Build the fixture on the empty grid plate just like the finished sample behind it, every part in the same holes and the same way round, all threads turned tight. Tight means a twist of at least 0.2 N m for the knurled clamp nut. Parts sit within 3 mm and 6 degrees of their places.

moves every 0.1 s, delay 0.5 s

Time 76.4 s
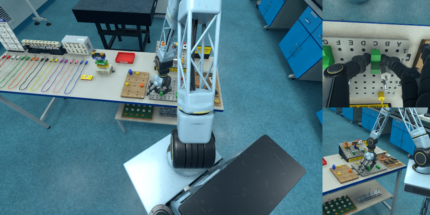C558 R495704412495600502401495511014t500479675i530600675m500516677r470595676e519529369

R500505500
R500503500
hold
hold
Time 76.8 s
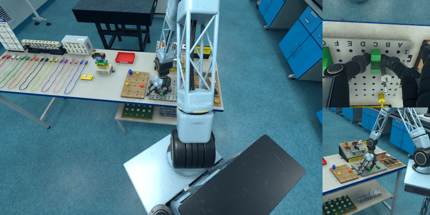C558 R495706412495600502401495511014t500479675i530600675m500516677r470595676e518530370

R500500500t500514495m500480491
R500501500t500505499m500493498
Rt500499500m500500501
Rm500501500
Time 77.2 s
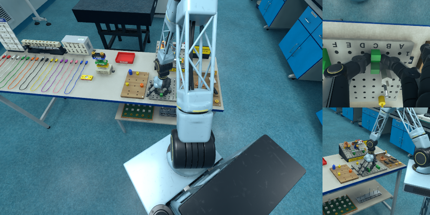C558 R495708412495600502401495511014t500479675i530600675m500516677r470595676e518531371

R500500500t500499500
R500497500t500499500m500500499
R500492500t500497499m500502499
R500486500t500492500i500508495m500509500r500510495
R497477501t500489500i500514491m500514500r500517491
R491470503t500490501i500515490r500517490
R477466508t500494500i500515489r500515490
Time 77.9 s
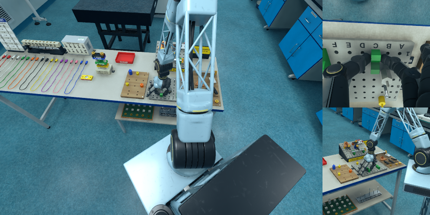C558 R495708412495600502401495511018t500477675i530600675m500518678r470595676e518531371

R464469514t500498500i500512490r500511491
R450478519i500509493r500511491
R444487522i500505496
R440495523r500505496
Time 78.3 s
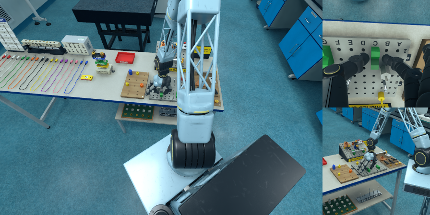C558 R494699412495600502401495510039t500468675i530611668m500530678r470610669e519526365

R440499523
R439500523i500502498
R440500523500499501500
R440503523
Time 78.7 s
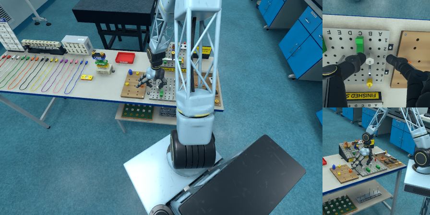C558 R476690419495600502401495511044t500465675i530624657m500532678r470623659e511524362

R443508522
R451516519500500500500
R461523515
R477527509
